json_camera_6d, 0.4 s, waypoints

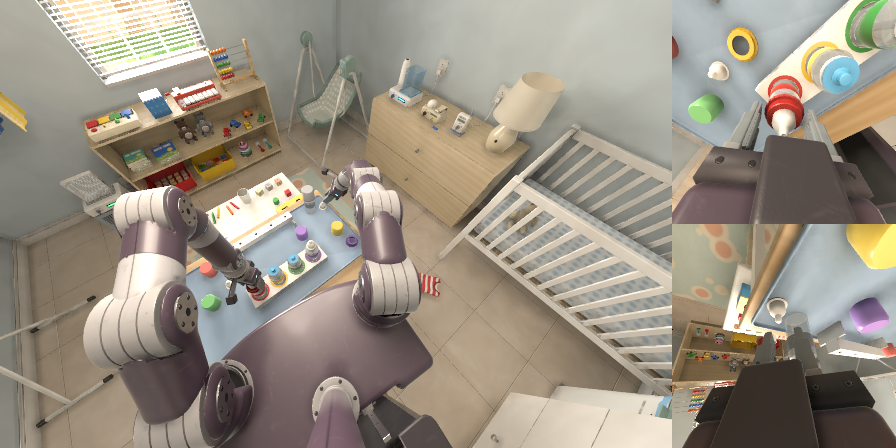R -43 -125 1068, -50 37 78, -20 83 -52, 29. L -301 214 808, -1 52 85, 98 19 -11, 61. Base. Camera 941, 0 -52 -85
{"right": {"position": [-0.043, -0.125, 1.068], "rotation": [0.844, 0.413, 0.343, -0.197, 0.832, -0.518], "gripper": 0.029}, "left": {"position": [-0.301, 0.214, 0.808], "rotation": [0.221, -0.831, 0.510, 0.975, 0.191, -0.111], "gripper": 0.061}, "base": [0.000, 0.000, 0.000]}

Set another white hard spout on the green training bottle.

{"right": {"position": [-0.043, -0.125, 1.068], "rotation": [0.843, 0.413, 0.343, -0.197, 0.832, -0.518], "gripper": 0.029}, "left": {"position": [-0.301, 0.215, 0.808], "rotation": [-0.128, -0.849, 0.513, 0.992, -0.107, 0.070], "gripper": 0.010}, "base": [0.000, 0.000, 0.000]}
